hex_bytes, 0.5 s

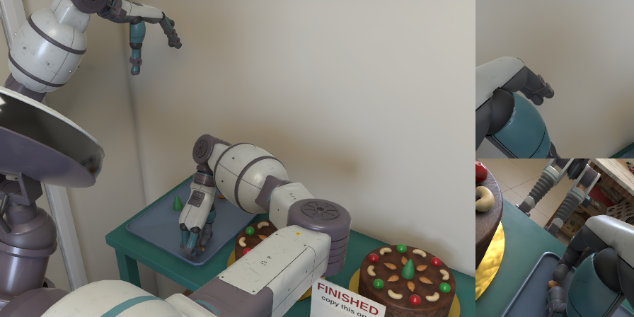R -114 870 993, -3 100 -4, -47 -5 -88, 0, tips 24 42 133, 27 72 135, 9 54 87. L -217 437 1245, 13 98 18, -63 22 -74, 119, tips 22 14 152, 30 -130 154, 6 -130 154. Camera 1726, -1 52 86, 100 2 0

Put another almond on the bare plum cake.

87A7EC5DC8097E9A06FFF8008008008008008008018117CC800800800800800800000800800800800800800800800800
